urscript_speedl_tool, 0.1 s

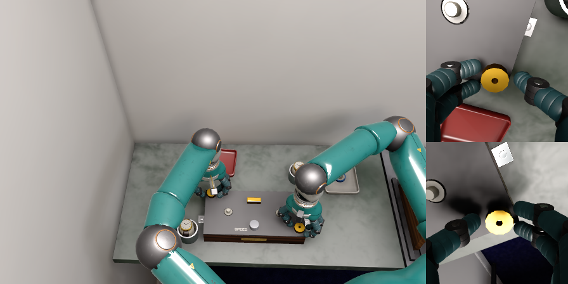R 185 1091 544, 0 100 0, 91 0 -42, 33, tips 0 -25 145, 12 24 146, -12 25 147. L -54 1091 657, 0 100 0, -99 0 -14, 33, tips 0 26 145, 12 -24 146, -12 -25 146. Base. Camera 1963, -3 79 61, 100 4 0

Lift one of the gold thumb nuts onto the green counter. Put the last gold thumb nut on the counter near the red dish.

speedl(in_tool([0.004, 0.012, 0.004, -0.03, 0.01, 2.23]), a=5) # right
rq_move(187) # right
set_thumb([0.000, 0.000, 0.000]) # right
set_index([0.000, 0.000, 0.000]) # right
set_middle([0.000, 0.000, 0.000]) # right
speedl(in_tool([-0.009, 0.000, 0.004, 0.01, 0.00, 2.22]), a=5) # left
rq_move(187) # left
set_thumb([0.000, 0.000, 0.000]) # left
set_index([0.000, 0.000, 0.000]) # left
set_middle([0.000, 0.000, 0.000]) # left
set_base([0.000, 0.000, 0.00])
